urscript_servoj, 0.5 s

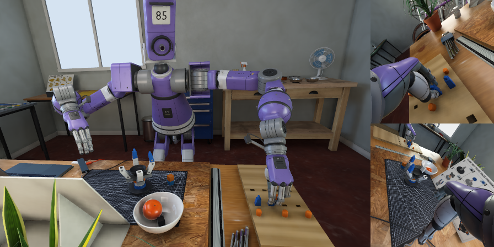R joints 41 61 6 129 81 -84 -8, 416 -258 171, 0 -1 -100, 70 71 -1, 96, tips 15 -12 123, 21 106 124, 4 106 125, -13 107 122. L joints 127 76 -121 94 68 -30 33, 541 425 46, 0 0 -100, -100 -1 0, 10, tips 15 -32 124, 23 -57 126, 6 -56 125, -10 -41 64. Torso joints 358. Base. Camera 1081 223 479, -94 -11 -32, -11 99 -4
servoj([0.7165, 1.0652, 0.1035, 2.2462, 1.4190, -1.4583, -0.1466]) # right
rq_move(0) # right
set_thumb([0.015, -0.012, 0.123]) # right
set_index([0.021, 0.106, 0.124]) # right
set_middle([0.004, 0.106, 0.125]) # right
set_ring([-0.013, 0.107, 0.122]) # right
servoj([2.2148, 1.3240, -2.1090, 1.6341, 1.1913, -0.5315, 0.5818]) # left
rq_move(230) # left
set_thumb([0.015, -0.032, 0.124]) # left
set_index([0.023, -0.057, 0.126]) # left
set_middle([0.006, -0.056, 0.125]) # left
set_ring([-0.010, -0.041, 0.064]) # left
set_torso([0.358])
set_base([0.000, 0.000, 0.0000])

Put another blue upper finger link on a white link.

servoj([2.2808, 1.3645, -2.0601, 1.6853, 1.2808, -0.6286, 0.4584]) # left
rq_move(255) # left
set_thumb([0.016, -0.041, 0.121]) # left
set_index([0.023, -0.052, 0.124]) # left
set_middle([0.006, -0.052, 0.123]) # left
set_ring([-0.010, -0.042, 0.058]) # left
